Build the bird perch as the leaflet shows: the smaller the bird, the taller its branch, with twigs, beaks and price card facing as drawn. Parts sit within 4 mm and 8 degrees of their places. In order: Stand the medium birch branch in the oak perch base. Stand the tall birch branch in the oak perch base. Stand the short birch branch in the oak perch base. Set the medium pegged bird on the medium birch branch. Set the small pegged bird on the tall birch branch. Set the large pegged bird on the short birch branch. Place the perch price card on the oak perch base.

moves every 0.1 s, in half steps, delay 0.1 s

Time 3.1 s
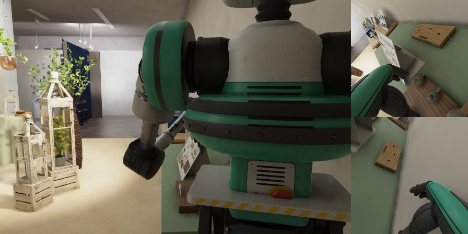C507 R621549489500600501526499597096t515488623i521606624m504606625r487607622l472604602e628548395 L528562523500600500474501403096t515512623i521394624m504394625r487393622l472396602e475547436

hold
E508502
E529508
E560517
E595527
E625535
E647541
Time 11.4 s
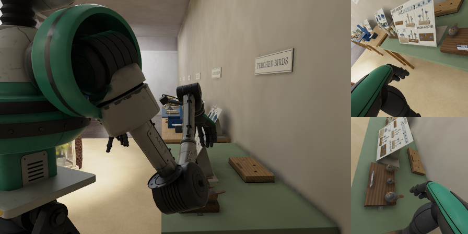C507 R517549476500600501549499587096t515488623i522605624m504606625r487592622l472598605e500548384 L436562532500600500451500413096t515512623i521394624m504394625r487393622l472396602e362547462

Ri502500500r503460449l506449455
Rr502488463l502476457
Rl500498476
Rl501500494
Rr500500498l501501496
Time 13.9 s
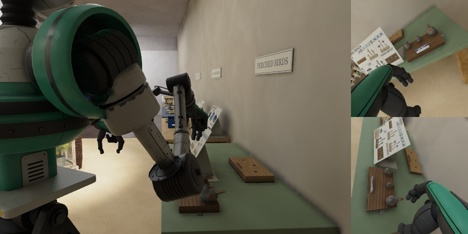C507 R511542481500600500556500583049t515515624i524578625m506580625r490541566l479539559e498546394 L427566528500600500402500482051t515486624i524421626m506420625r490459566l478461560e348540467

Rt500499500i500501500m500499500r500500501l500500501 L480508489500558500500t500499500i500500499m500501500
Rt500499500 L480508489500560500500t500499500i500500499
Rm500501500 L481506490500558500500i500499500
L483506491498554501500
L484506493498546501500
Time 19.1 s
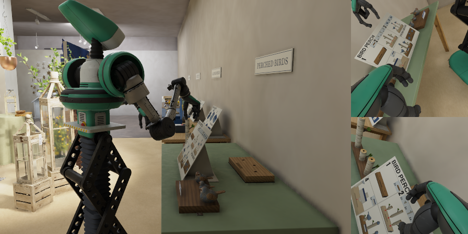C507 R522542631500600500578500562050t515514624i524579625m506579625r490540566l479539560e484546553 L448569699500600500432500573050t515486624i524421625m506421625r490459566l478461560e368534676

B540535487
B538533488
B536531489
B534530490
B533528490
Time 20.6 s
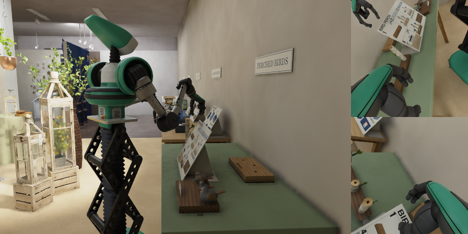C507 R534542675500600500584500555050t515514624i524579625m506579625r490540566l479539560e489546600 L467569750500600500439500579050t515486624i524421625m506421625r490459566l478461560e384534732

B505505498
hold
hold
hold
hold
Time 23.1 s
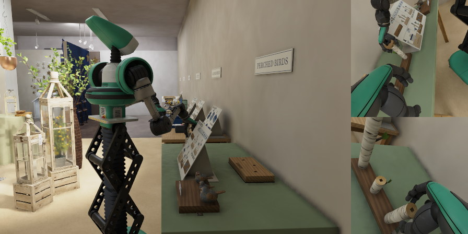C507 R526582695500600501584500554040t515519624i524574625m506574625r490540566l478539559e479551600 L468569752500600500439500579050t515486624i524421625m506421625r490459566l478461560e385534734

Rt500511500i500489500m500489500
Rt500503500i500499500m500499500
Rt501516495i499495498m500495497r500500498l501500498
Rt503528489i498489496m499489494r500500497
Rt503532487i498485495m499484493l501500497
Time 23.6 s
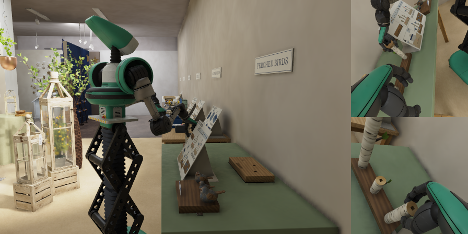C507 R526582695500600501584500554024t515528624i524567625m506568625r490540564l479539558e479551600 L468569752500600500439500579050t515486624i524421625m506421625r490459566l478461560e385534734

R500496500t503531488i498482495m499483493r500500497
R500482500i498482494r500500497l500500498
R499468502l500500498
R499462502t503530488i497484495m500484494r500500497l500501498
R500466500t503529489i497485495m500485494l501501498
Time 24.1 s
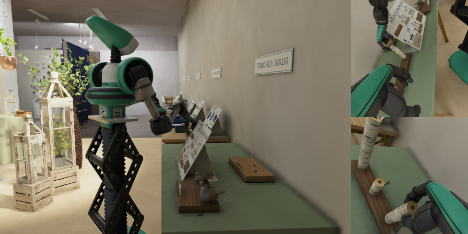C507 R526577695500600501584499554023t515528624i524566625m506567625r490540560l479540555e480551601 L468569752500600500439500579050t515486624i524421625m506421625r490459566l478461560e385534734

R501480498t502528490i497486496m500486495r500501497l500501498
R500492500t502527490i498486496l500501498
Rt502526491i498487496m499487495
Rt502525491r499501498l500501498
Rt502524492i498488496
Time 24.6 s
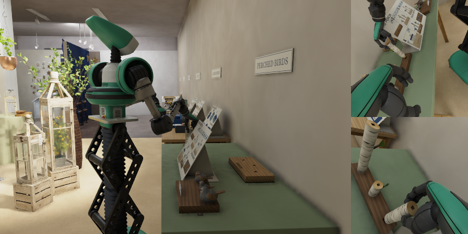C507 R526575695500600501584500554024t515528624i524566625m506567625r490541557l479541552e480550602 L468569752500600500439500579050t515486624i524421625m506421625r490459566l478461560e385534734

R503484500t502523492m500488495r499501499
R508460503r500502499
R515432507e529482517
R520418507e547470518
R525406504t502525491i498487496m500487495e557462518
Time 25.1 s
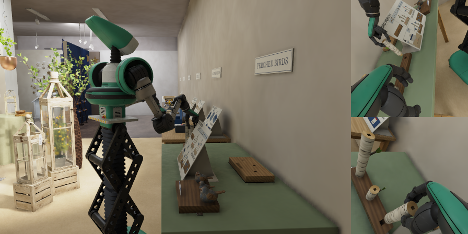C507 R528564696500600501584499554024t515528624i524566625m506567625r490543556l478542551e485547605 L468569752500600500439500579050t515486624i524421625m506421625r490459566l478461560e385534734

R531398499e552460524
R539392492
R544394486
R548398476
R557404465
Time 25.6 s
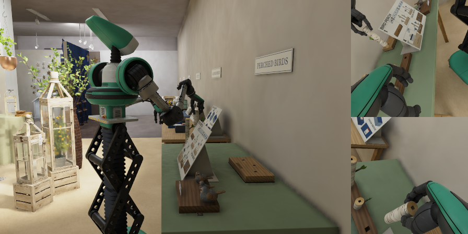C507 R538538693500600501584499554024t515528624i524566625m506567625r490543556l478542551e497537611 L468569752500600500439500579050t515486624i524421625m506421625r490459566l478461560e385534734

R564414456
R568424447
R574438436500506500500
R576450430500514500500
R577464423498526499500
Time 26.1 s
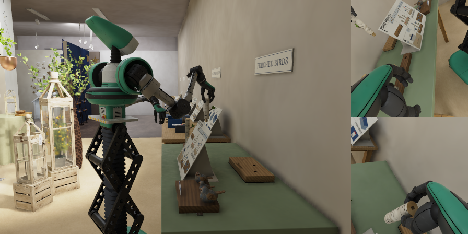C507 R555520679500600501586500550024t515528624i524566625m506567625r490543556l478542551e506528608 L468569752500600500439500579050t515486624i524421625m506421625r490459566l478461560e385534734

R576476417498534499500
R575488414498540499500
R575496411500542500500
R572506409501542498500
R569514409500542497500
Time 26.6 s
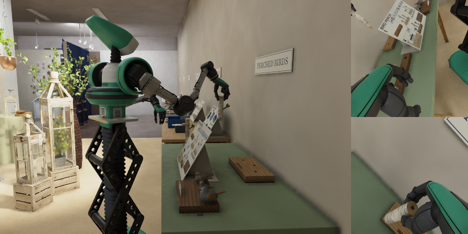C507 R575518658500600501598500519024t515528624i524566625m506567625r490543556l478542551e510524601 L468569752500600500439500579050t515486624i524421625m506421625r490459566l478461560e385534734

R566522410498542499500
R565526408498542499500
R560534408498542499500
R557540408498542499500e503498467
R556542410498542499500e501498473
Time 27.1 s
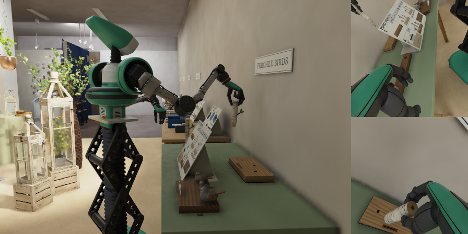C507 R591526635500600500599500483024t515528624i524566625m506567625r490543556l478542551e511524593 L468569752500600500439500579050t515486624i524421625m506421625r490459566l478461560e385534734

R552548412498540499500e498502483
R548552411500540500500
R542558412500542500500
R539560412498542499500
R535566414498542499500
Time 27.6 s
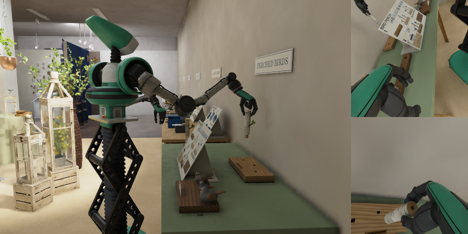C507 R603539613500600500586500449024t515528624i524566625m506567625r490543556l478542551e511524589 L468569752500600500439500579050t515486624i524421625m506421625r490459566l478461560e385534734

R529572416498542499500
R521576420498542499500
R510578427498538499500
R498576436498536499500
R489566452498530499500
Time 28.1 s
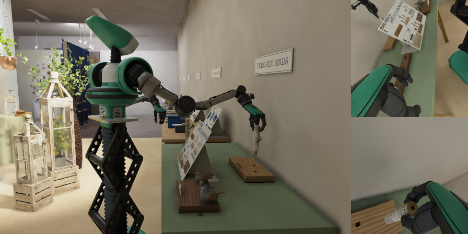C507 R608559593499600500564500423024t515528624i524566625m506567625r490543556l478542551e510524587 L468569752500600500439500579050t515486624i524421625m506421625r490459566l478461560e385534734

R485552466498524499500
R487534480500516500500
hold
hold
R499498502
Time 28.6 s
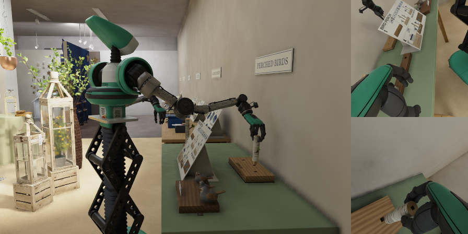C507 R606566588500600500554500416024t515528624i524566625m506567625r490543556l478542551e509526587 L468569752500600500439500579050t515486624i524421625m506421625r490459566l478461560e385534734

hold
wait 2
R502516501498500499500
R503534502
R503542502498500499500
R503534502498500496500
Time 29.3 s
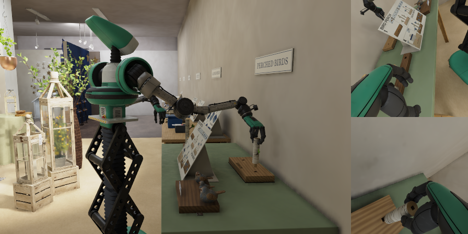C507 R606572589500600499554499416024t515528624i524566625m506567625r490543556l478542551e509527588 L468569752500600500439500579050t515486624i524421625m506421625r490459566l478461560e385534734

R502520501
hold
hold
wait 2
R498504499
R498508499
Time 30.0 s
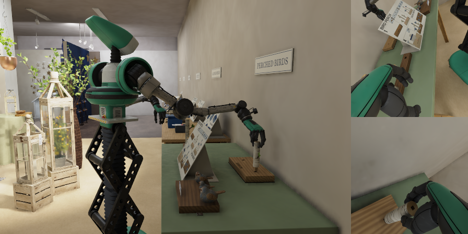C507 R606575589502600498554498416024t515528624i524566625m506567625r490543556l478542551e508527588 L468569752500600500439500579050t515486624i524421625m506421625r490459566l478461560e385534734

hold
R499502502
R499506502t501524492
R500514500
R500512500
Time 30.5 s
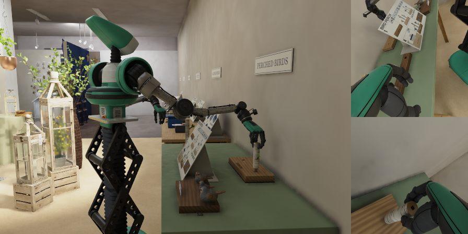C507 R606577589502600498554498416024t515528624i524566625m506567625r490543556l478542551e508528589 L468569752500600500439500579050t515486624i524421625m506421625r490459566l478461560e385534734

R500504500
hold
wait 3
R498498499
hold
hold
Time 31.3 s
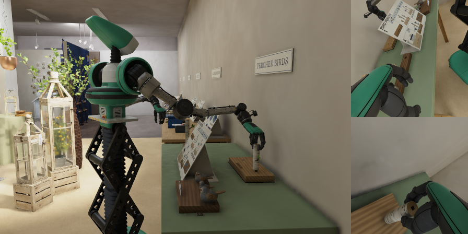C507 R606578589502600498554498416024t515528624i524566625m506567625r490543556l478542551e508528589 L468569752500600500439500579050t515486624i524421625m506421625r490459566l478461560e385534734

R500498500
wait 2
R500506500 L486484515
R500516500 L471468531
R500520500 L455452549
R497518500t502519494i499491497m500491496 L445444559
R499510502t500506498i499497499m500497499 L444440563
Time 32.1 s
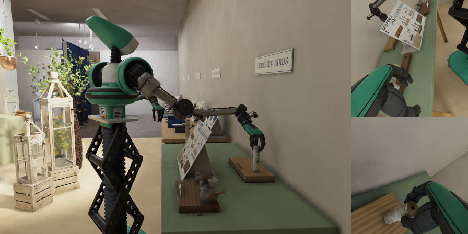C507 R606581589502600498554498416024t515528624i524566625m506567625r490543556l478542551e508528589 L462562758500600500439500579050t515486624i524421625m506421625r490459566l478461560e381530737

R498504499t500499500i500501500m500501500 L448442558500502500500e475454533
Ri500501500m500501500 L458454546e477458527
Rt500498500i500502500m500502500 L468466536
R500500500t500498500i500502500m500502500 L484482518
R500496500t500494500i500506500m500506500r500499501l500499501
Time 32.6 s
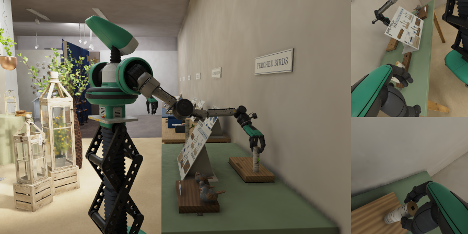C507 R606582589502600498554498416029t515525624i524568625m506569625r490543556l478542551e508528590 L451550771501600500440500580050t515486624i524421625m506421625r490459566l478461560e376522742

R500476500t500491500i500509500m500509500r500499502
R500456500t500497500i500504500m500502500r500498506l500499504 L500500500
R499448502500490500500t500494500i500506500m500505500r500499504l500499504
R496452502502478501500t501491500i500510500m500508500r500498507l501499506
R491458506502460501500t500490500m500510500r500499505
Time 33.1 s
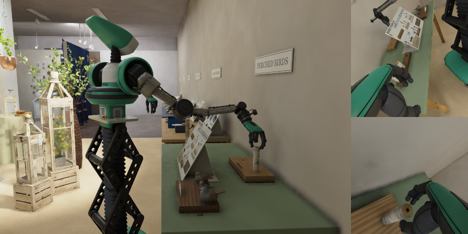C507 R606574589502600498558497418044t514517624i524577625m506576625r490541561l478540555e507529586 L451550771500600500440500580050t515486624i524421625m506421625r490459566l478461560e377522742

R486460512502448501500i500506500r500499505l501499504
R481462515499440502500r500500502l500500502e469522439
R478464519499440502500e472514438
R475468519502438501500
R474470521502438501500
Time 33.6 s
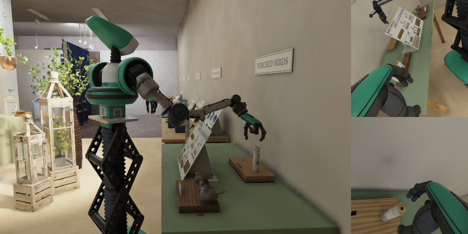C507 R602564592502600498588498453061t514509624i524585625m506585625r490540566l478539559e500534572 L451550771500600500440500580050t515486624i524421625m506421625r490459566l478461560e377523742

R473472522502438501500
R472472524502438501500
R473472522502438501500
R471474521502438501500
R470476523500438503500
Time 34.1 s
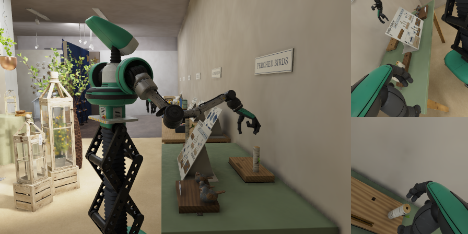C507 R595557598502600499600498505061t514509624i524585625m506585625r490540566l478539559e495533562 L451550771500600500440500580050t515486624i524421625m506421625r490459566l478461560e377522742

R472476524500438503500
R472476524502440501500
R472476524503440502500
R470476523502438504500
R470476523500438503500
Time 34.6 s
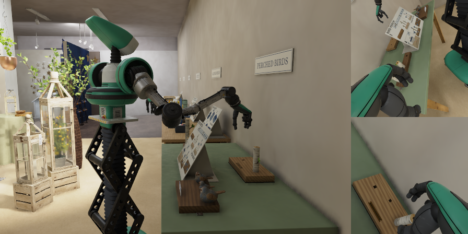C507 R587551604501600500583499555061t514509624i524585625m506585625r490540566l478539559e495530557 L451550771500600500440500580050t515486624i524421625m506421625r490459566l478461560e377522742

R470478523502438501500
R472480524502440501500
R472480524500440503500
R469478524500440503500
R469478524500438503500
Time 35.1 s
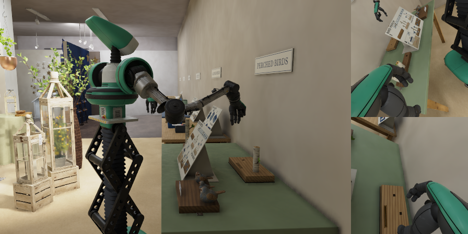C507 R579546610501600500544500590061t514509624i524585625m506585625r490540566l478539559e499525557 L451550771500600500440500580050t515486624i524421625m506421625r490459566l478461560e377522742

R470478523500438503500
R470480523500438503500
R469480524502440501500
R472482524500444500500
R474484521499450502500
